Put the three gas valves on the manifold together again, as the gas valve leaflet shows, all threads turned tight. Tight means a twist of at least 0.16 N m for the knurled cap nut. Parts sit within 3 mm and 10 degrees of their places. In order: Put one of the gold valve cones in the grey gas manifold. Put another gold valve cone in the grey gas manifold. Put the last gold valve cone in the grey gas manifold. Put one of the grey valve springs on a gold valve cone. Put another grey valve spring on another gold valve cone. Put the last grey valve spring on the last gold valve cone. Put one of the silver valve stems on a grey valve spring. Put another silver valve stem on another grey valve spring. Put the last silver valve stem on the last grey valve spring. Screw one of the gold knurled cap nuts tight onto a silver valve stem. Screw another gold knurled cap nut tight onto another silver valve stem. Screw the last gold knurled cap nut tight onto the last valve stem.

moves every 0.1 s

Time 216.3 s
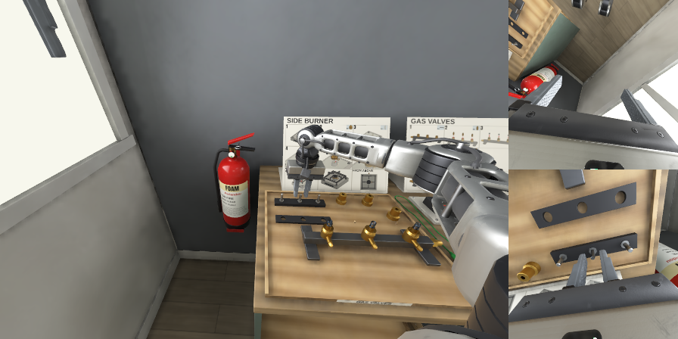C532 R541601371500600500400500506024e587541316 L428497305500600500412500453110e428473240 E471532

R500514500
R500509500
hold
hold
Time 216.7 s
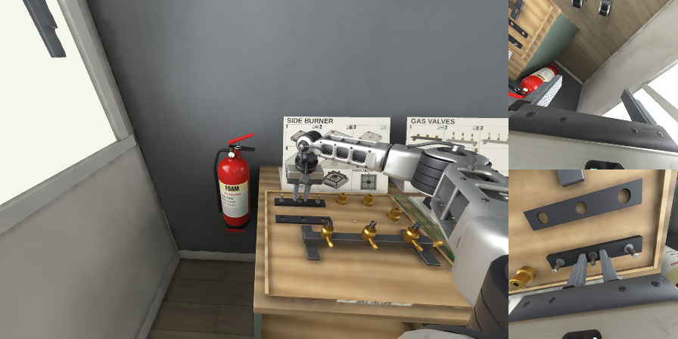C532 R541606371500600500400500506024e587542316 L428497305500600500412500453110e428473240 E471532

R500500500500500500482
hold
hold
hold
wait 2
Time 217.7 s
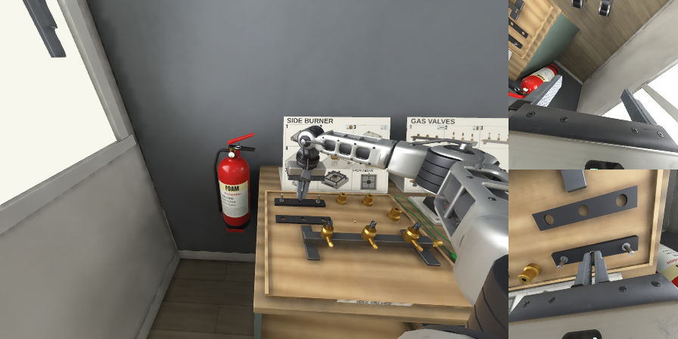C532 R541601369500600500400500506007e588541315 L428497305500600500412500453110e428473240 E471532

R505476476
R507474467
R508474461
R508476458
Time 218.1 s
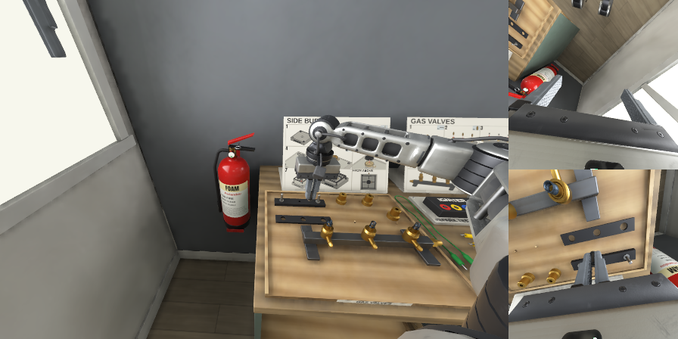C532 R544589354500600501400500506007e598537308 L428497305500600500412500453110e428473240 E471532

R509478456
R509480455
R508483459
R507488464
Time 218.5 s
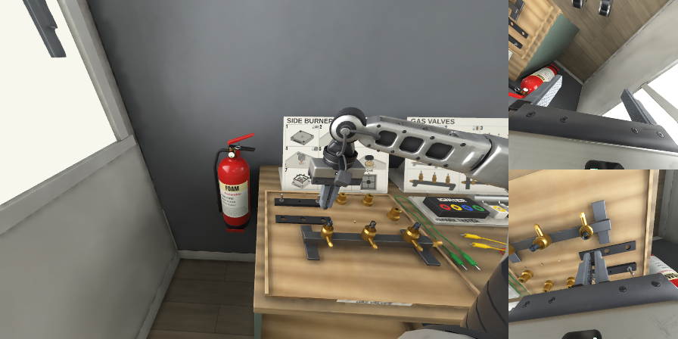C532 R548581336500600501400500506007e607534298 L428497305500600500412500453110e428473240 E471532

R505495474
R503501483
R501502492
hold
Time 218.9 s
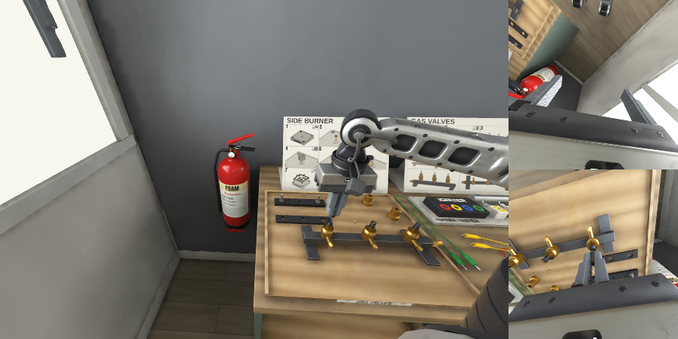C532 R549581329500600500400500506007e610533293 L428497305500600500412500453110e428473240 E471532

hold
hold
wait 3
R501505500
R501511500
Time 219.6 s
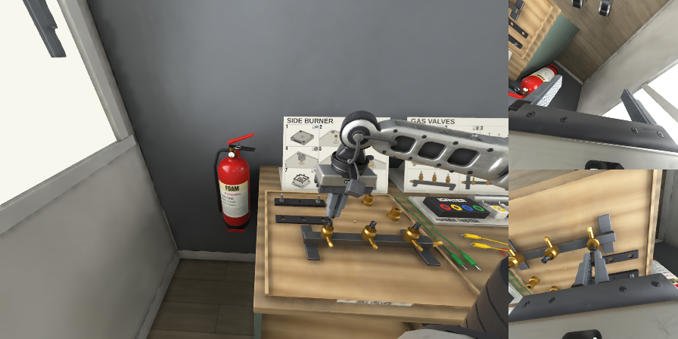C532 R549582330500600500400500506007e610533292 L428497305500600500412500453110e428473240 E471532

R500511500
R500508500
R500504500
hold
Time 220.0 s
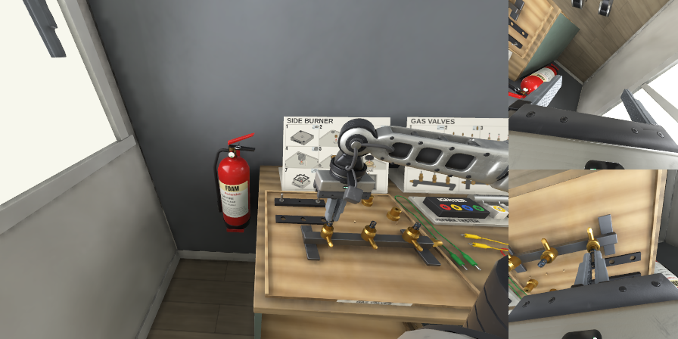C532 R549585330500600500400500506007e611533292 L428497305500600500412500453110e428473240 E471532

hold
R500500500500500500516
hold
hold
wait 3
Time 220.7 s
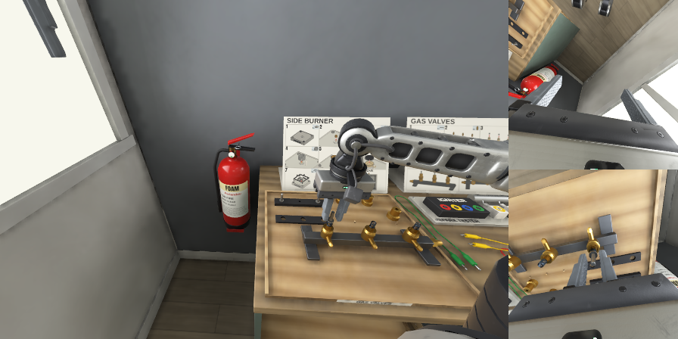C532 R549585330500600500400500506023e611533292 L428497305500600500412500453110e428473240 E471532

R500492500
R499482501
R498469503
R497460505
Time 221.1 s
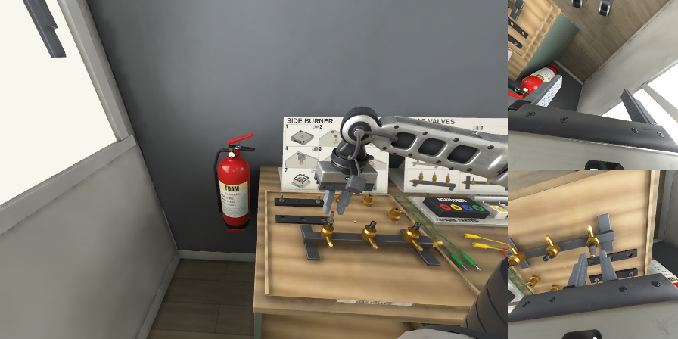C532 R549577330500600500400500506023e610533293 L428497305500600500412500453110e428473240 E471532

R494459510
R491465515
R487478522e480497523
R484492529e479497523
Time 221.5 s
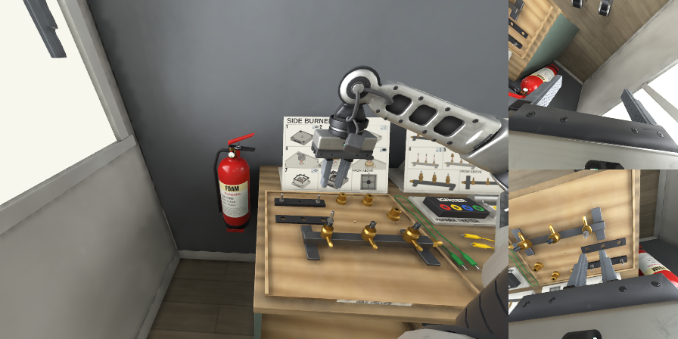C532 R545563337500600500400500506023e603532302 L428498305500600500412500453110e428473239 E471532

R480508535
R478520538
R478530538
R479536536
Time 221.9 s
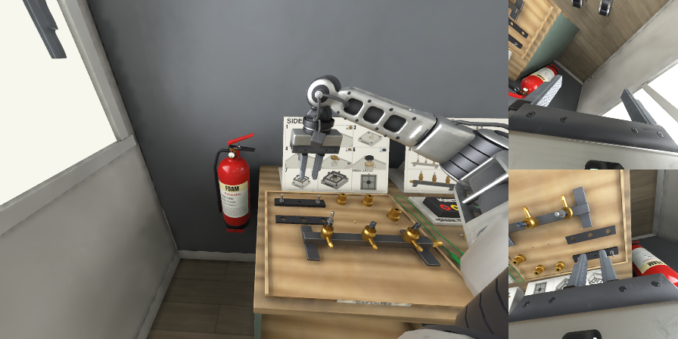C532 R536570353500600499400500506023e592534313 L428498305500600500412500453110e428473239 E471532

R480539534
R481541533
R483542530
R486539525
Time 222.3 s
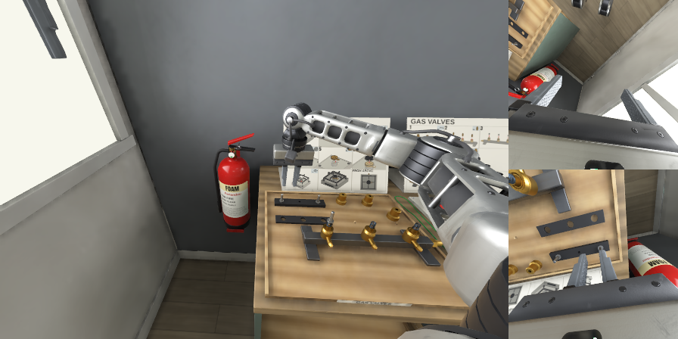C532 R528587367500600499400500506023e581539320 L428498305500600500412500453110e428473239 E471532

R491531517
R495521510
R498511504
hold
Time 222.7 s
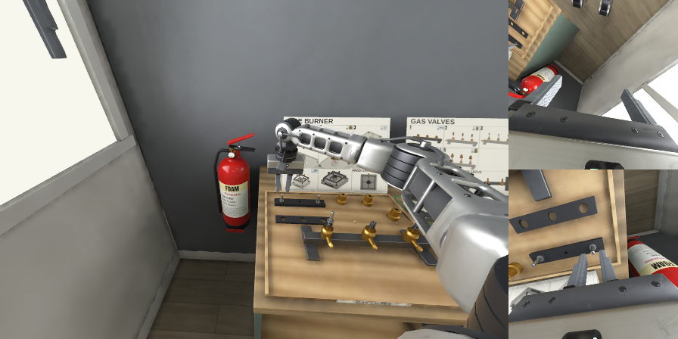C532 R525597372500600500400500506023e576543322 L428498305500600500412500453110e428473239 E471532

hold
R500500500
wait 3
R500506500
R501512499
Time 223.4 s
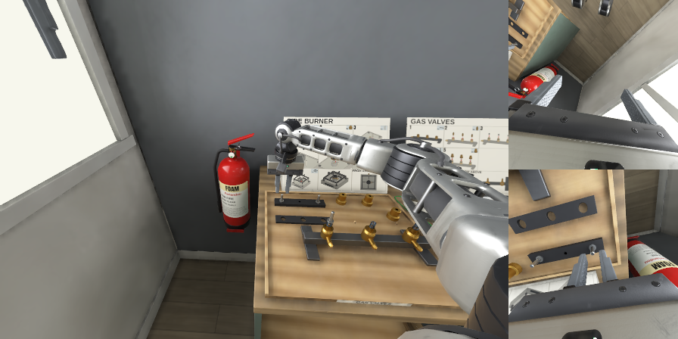C532 R525598372500600500400500506023e576543322 L428498305500600500412500453110e428473239 E471532

R501516499
R500517500
R499514500
R500509500
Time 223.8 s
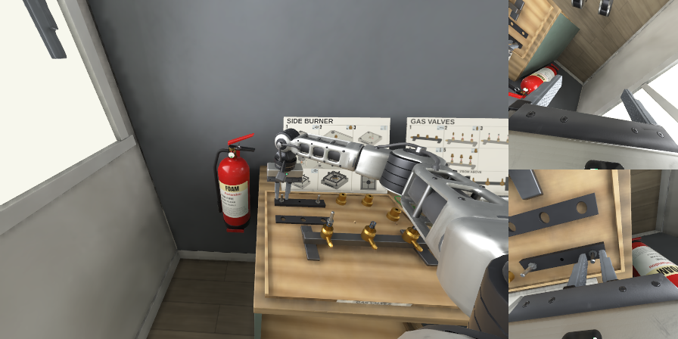C532 R525604372500600500400500506023e576546322 L428498305500600500412500453110e428473239 E471532

hold
hold
R499500500500500501484
hold
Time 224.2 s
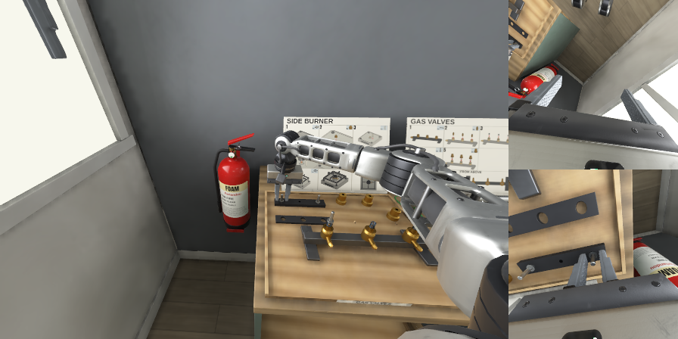C532 R525606372500600500400500506012e576546321 L428498305500600500412500453110e428473239 E471532

hold
hold
hold
R500499500500500500497
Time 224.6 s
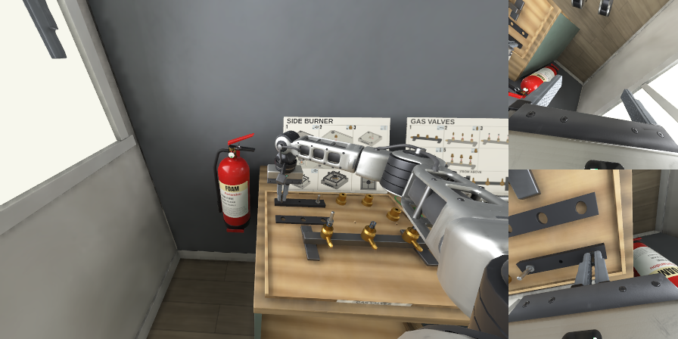C532 R525606372500600500400500506007e576546321 L428498305500600500412500453110e428473239 E471532

hold
hold
hold
R500495500
R501490499
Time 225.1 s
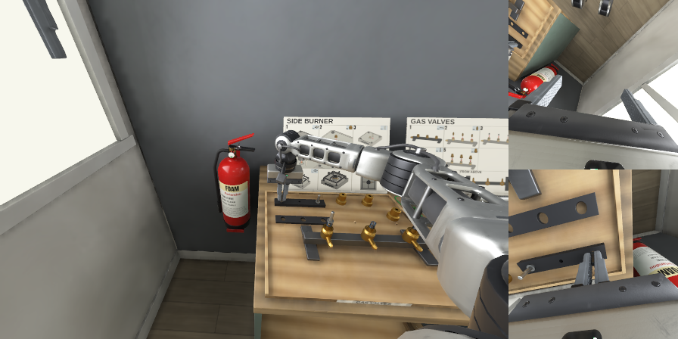C532 R525605372500600500400500506006e576546321 L428498305500600500412500453110e428473239 E471532

R505484496
R511481491
R520478483
R529476476
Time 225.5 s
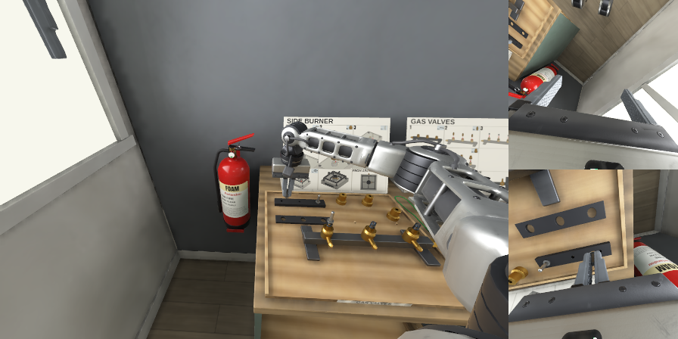C532 R530597368500600500400500506006e583543318 L428498305500600500412500453110e428473239 E471532

R534477472
R536479470
R537482468
R538484468
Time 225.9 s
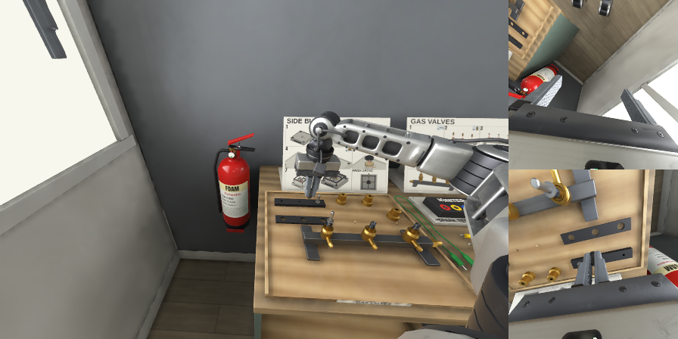C532 R545587355499600501400499506006e599537307 L428498305500600500412500453110e428473239 E471532

R538485468
R538486468
R539488468
R538490468e524491456
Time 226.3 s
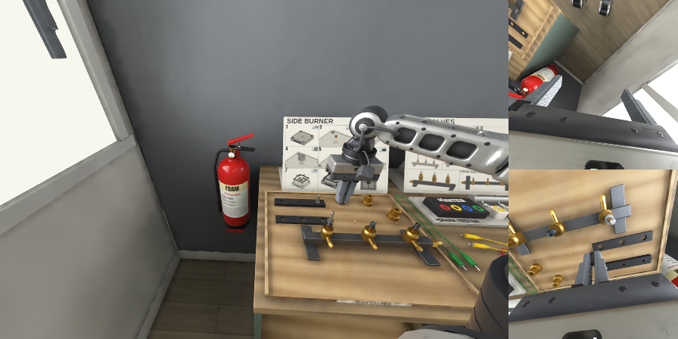C532 R562581340499600500400499506006e613531288 L428498305500600500412500453110e428473239 E471532

R535493470
R530498474
R522503482
R513506490
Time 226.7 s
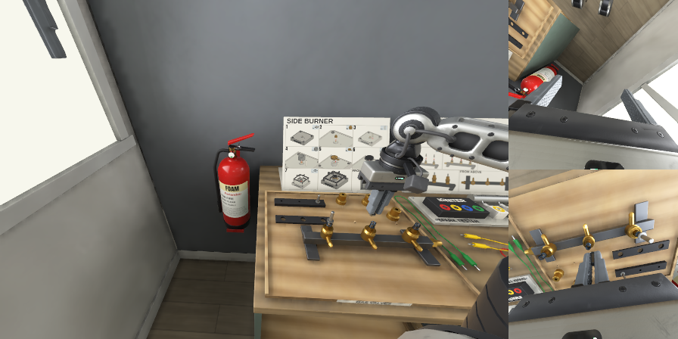C532 R575580329499600500400499506006e619529271 L428498305500600500412500453110e428473240 E471532

R505504496
hold
R500500500
hold
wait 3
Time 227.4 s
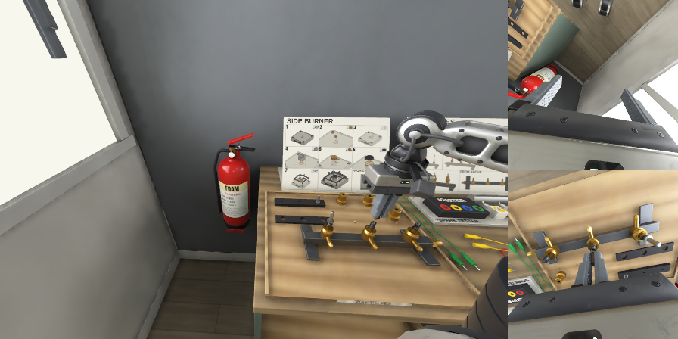C532 R576581328499600500400499506006e619528270 L428498305500600500412500453110e428473239 E471532

R501506500
R501511500
R500510500
R500507500
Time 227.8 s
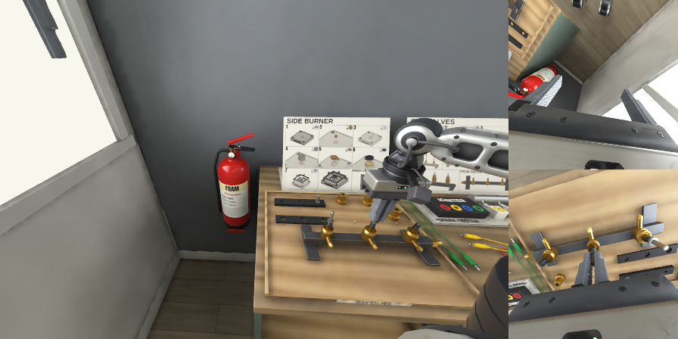C532 R577585328499600500400499506006e619528270 L428498305500600500412500453110e428473239 E471532

R500505500
hold
hold
R500500500500500500516
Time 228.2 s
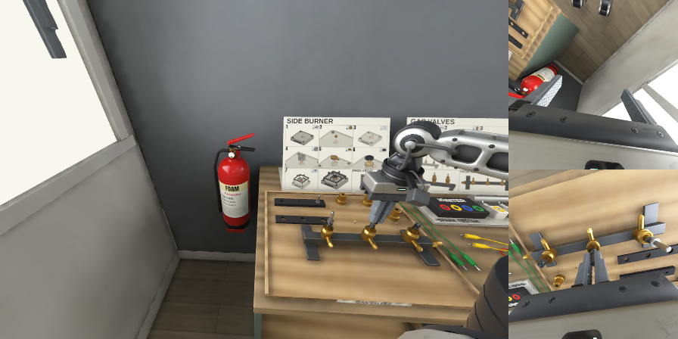C532 R577586328500600500400500506006e619528270 L428498305500600500412500453110e428473239 E471532

hold
hold
hold
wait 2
R500492500
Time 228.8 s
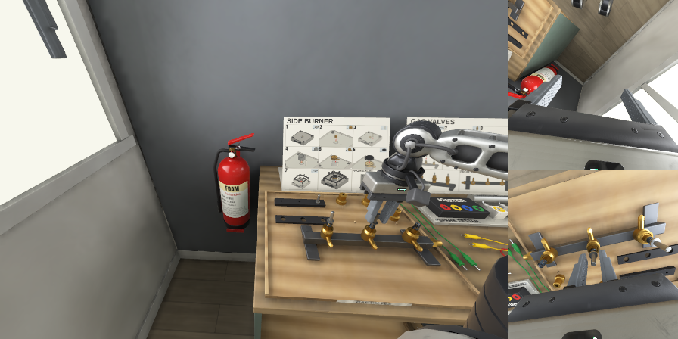C532 R577585328500600500400500506022e619528270 L428498305500600500412500453110e428473239 E471532

R500482500
R499469502
R498460505e497506512
R495460510
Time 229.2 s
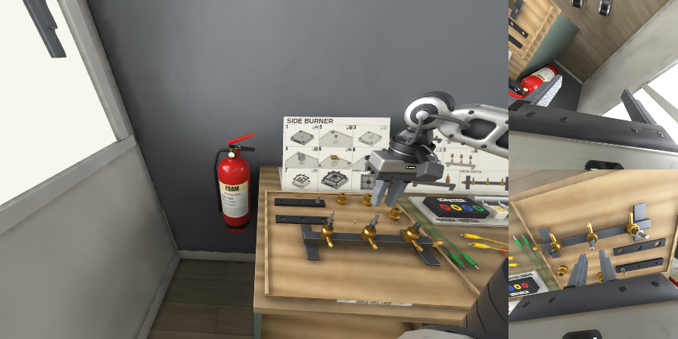C532 R576570329499600500400499506022e619529272 L428497305500600500412500453110e428473240 E471532

R493465516
R489477522
R486491528
R484508535
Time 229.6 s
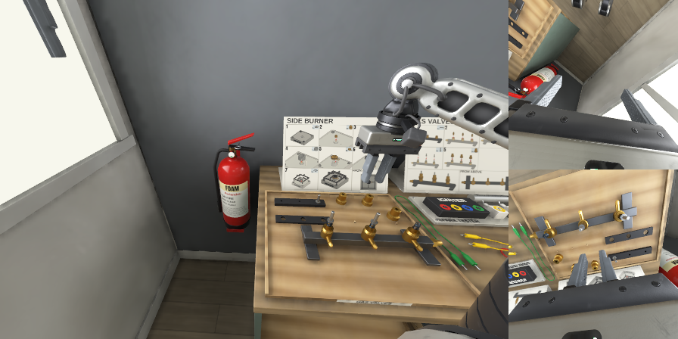C532 R571562340499600500400499506022e614530285 L428497305500600500412500453110e428473240 E471532

R483520539
R482530538
R483536537
R484540535
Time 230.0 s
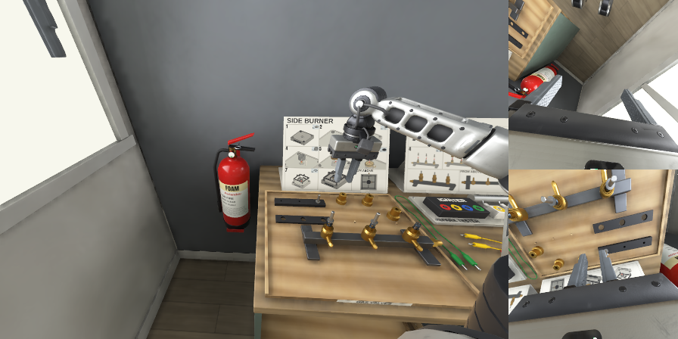C532 R564576357499600499400500506022e606534299 L428497305500600500412500453110e428473240 E471532

R485542532
R487541528
R489538525e483508517
R493530517
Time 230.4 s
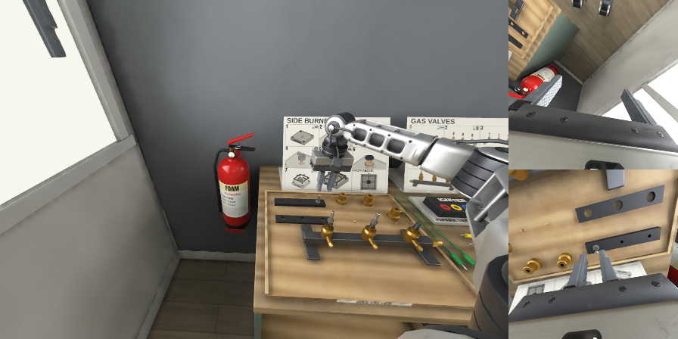C532 R558593369500600499400500506022e598539308 L428497305500600500412500453110e428473239 E471532

R496520510
R499511504
hold
R500500500
hold
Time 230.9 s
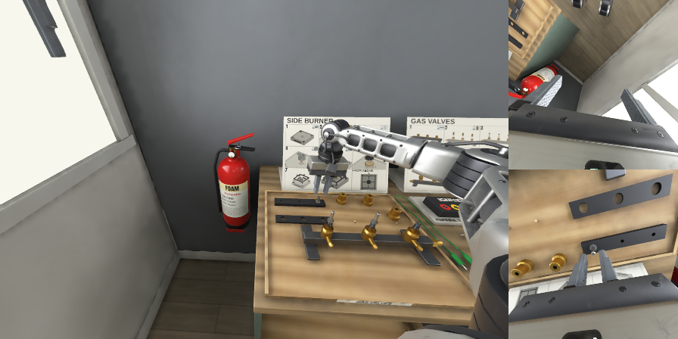C532 R557597370500600500400500506022e596540309 L427497305500600500412500453110e428473240 E471532

hold
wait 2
R500505500
R500512500
R500517500
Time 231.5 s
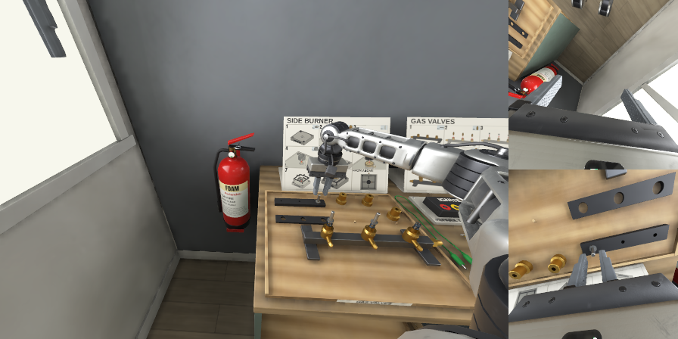C532 R557599370500600500400500506022e596541309 L428497305500600500412500453110e428473240 E471532

R500517500
R500513500
R500509500
hold
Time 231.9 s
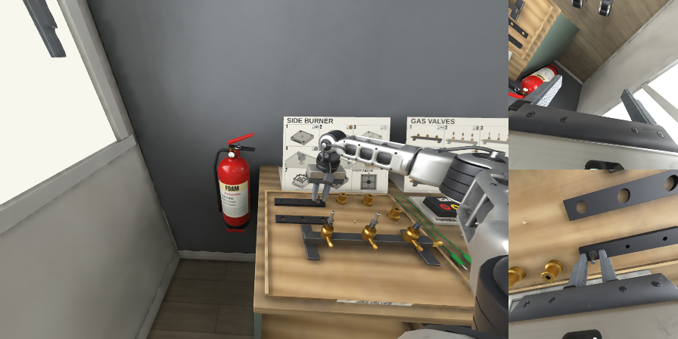C532 R557605370500600500400500506022e596542310 L428497305500600500412500453110e428473240 E471532

hold
R500500500500500500484
hold
hold
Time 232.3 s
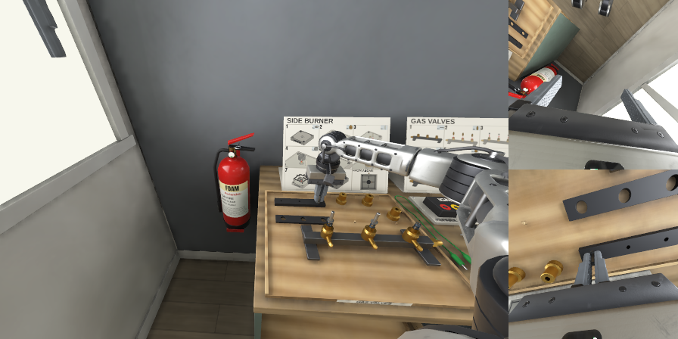C532 R558606370500600500400500506007e596542310 L428497305500600500412500453110e428473240 E471532

hold
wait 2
R499495500
R500490499
R504485496
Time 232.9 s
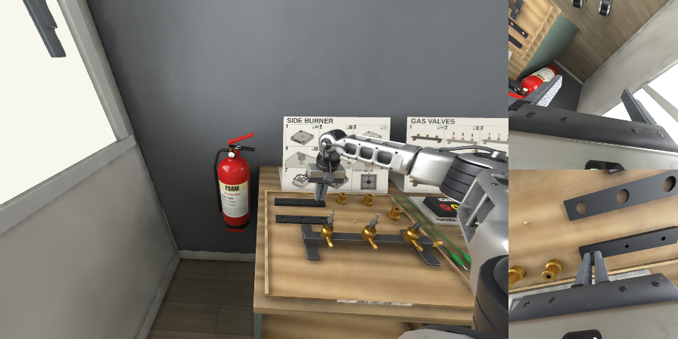C532 R557604370500600500400500506007e596542309 L428497305500600500412500453110e428473240 E471532

R509481492
R518477484
R526476477
R530477472
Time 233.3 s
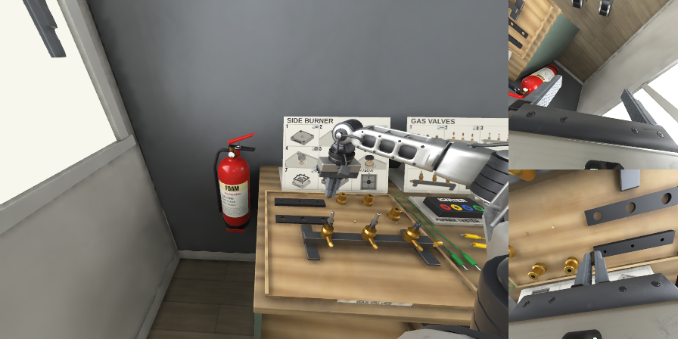C532 R565594363500600500400500506007e603537302 L428497305500600500412500453110e428473240 E471532

R532479470
R534481469
R535483468
R535485468
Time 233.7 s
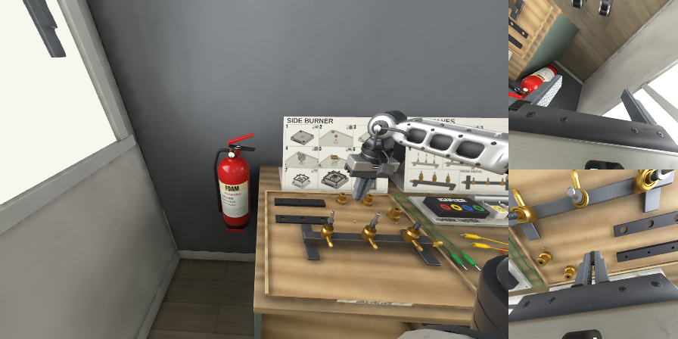C532 R580585350500600500400500506007e614530286 L428497305500600500412500453110e428473240 E471532

R535486468
R535488467e512488459
R535490467e509490459
R532493471e506493463
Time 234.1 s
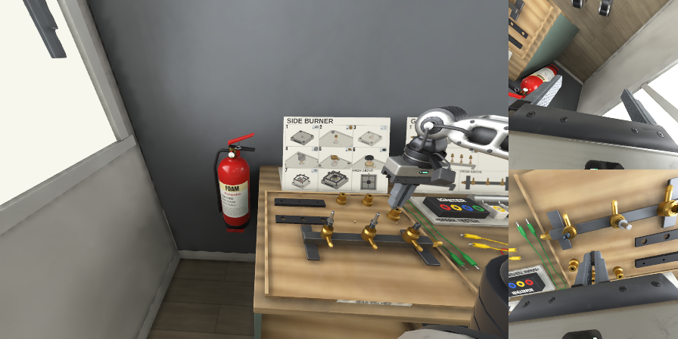C532 R595580335500600500400500506007e619525267 L428498305500600500412500453110e428473240 E471532

R527497475
R519502483
R511506490
R505505495
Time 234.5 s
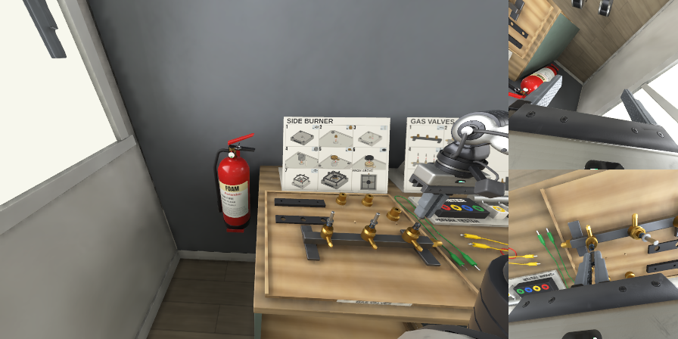C532 R604580327499600500400499506007e620523256 L428498305500600500412500453110e428473240 E471532

hold
hold
hold
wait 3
R500505501
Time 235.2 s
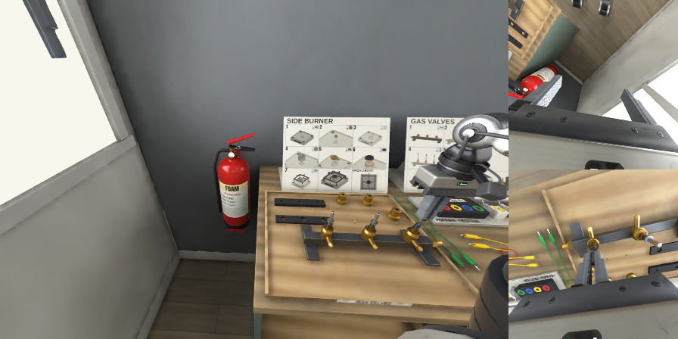C532 R604581326500600500400500506007e620523256 L428498305500600500412500453110e428473239 E471532

R500510501
R500511500
R500508500
R500504500
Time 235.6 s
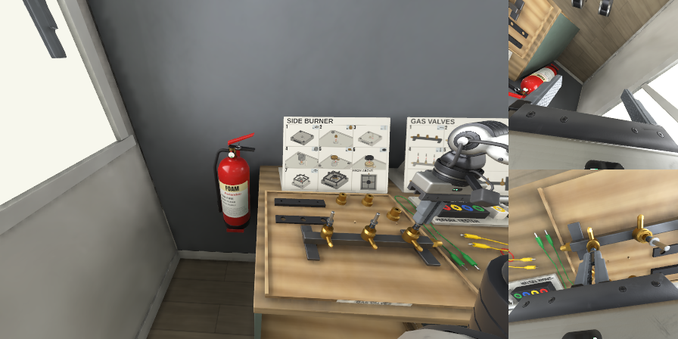C532 R604585326500600500400500506007e620523257 L428498305500600500412500453110e428473239 E471532

hold
hold
R500500500500500500516
hold
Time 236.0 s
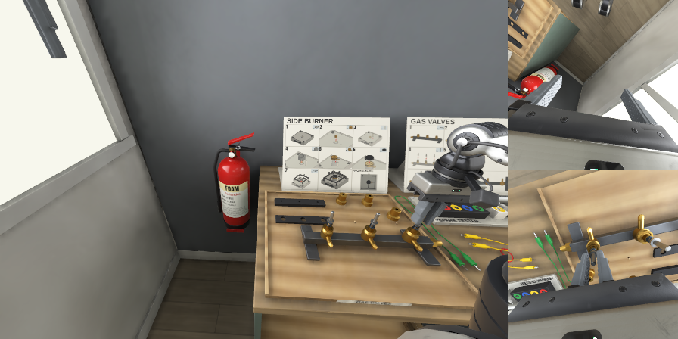C532 R604585326500600500400500506023e620523257 L428498305500600500412500453110e428473239 E471532

hold
hold
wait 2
R500493500
R500483500
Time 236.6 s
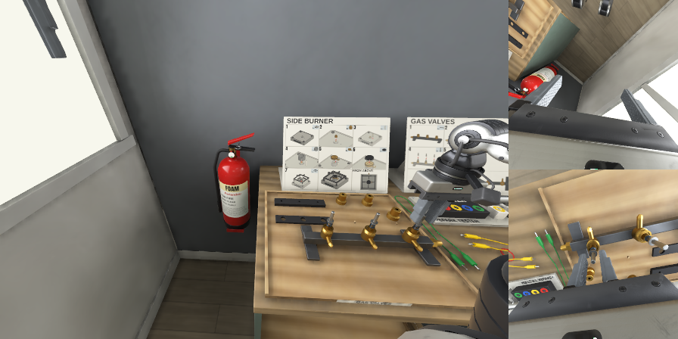C532 R604583326500600500400500506023e620523256 L428498305500600500412500453110e428473239 E471532

R500471501500501499500
R501462503500502499500e500501504
R503460506500503500500e500503508
R504465509500504501500
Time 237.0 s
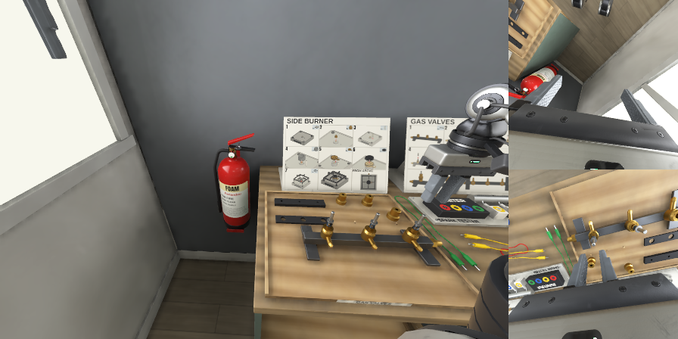C532 R605567328500600500400500509023e620523258 L428498305500600500412500453110e428473239 E471532

R505477513499504500500
R506489516499503500518
R508504520500503500500
R510517523500503500500
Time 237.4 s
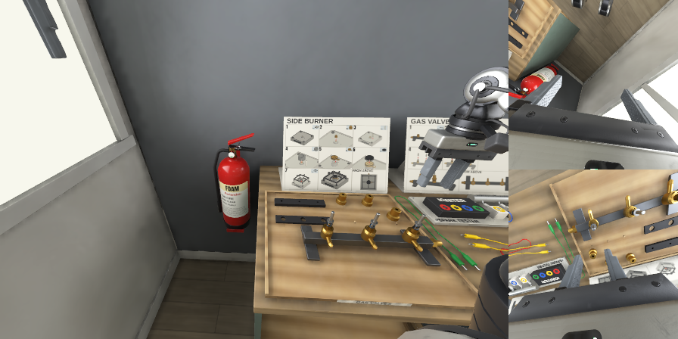C532 R608565336500600500401500515041e620523265 L428498305500600500412500453110e428473239 E471532

R511529525500503500500
R511538527501503499500
R510544526501503499500
R509546523500504500500
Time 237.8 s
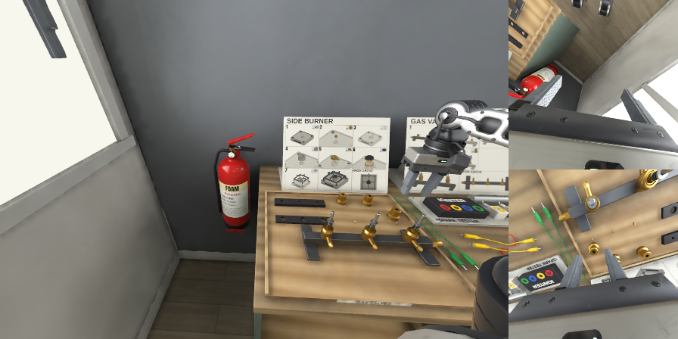C532 R613582347500600499402500519041e618525274 L428498305500600500412500453110e428473239 E471532

R508544520500504500500
R507540517501503500500
R505531511
R502520506
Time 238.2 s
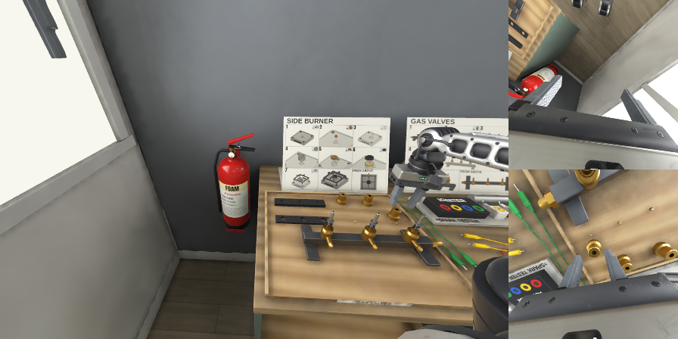C532 R616596353500600499403500523041e615529282 L428498305500600500412500453110e428473239 E471532

R501509503
hold
hold
R500500499
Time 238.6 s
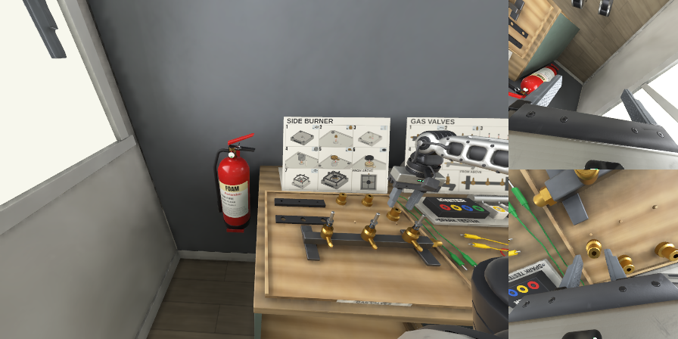C532 R616599354500600500403500523041e615529283 L428498305500600500412500453110e428473239 E471532

hold
R500500500
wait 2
R499505500
R499510500
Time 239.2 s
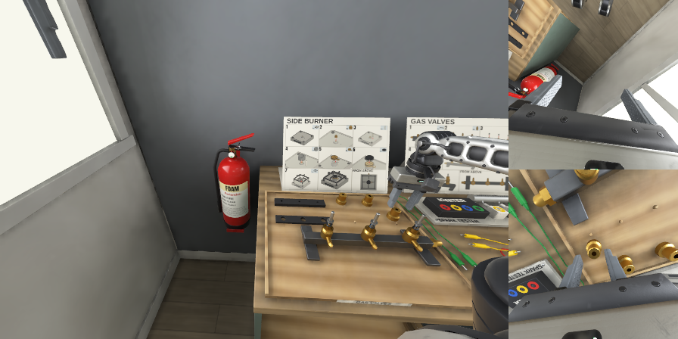C532 R616600354500600500403500523041e615529283 L428498305500600500412500453110e428473239 E471532

R499514500
R499515500
R499512500
R500507501
